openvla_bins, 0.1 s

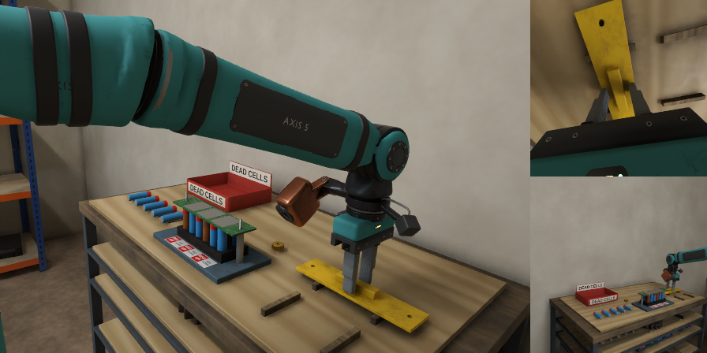R 157 176 647, -5 96 26, -75 14 -65, 36. Base. Camera 377, 5 -96 -26

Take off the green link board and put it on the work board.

127 124 128 128 128 128 84 128 128 128
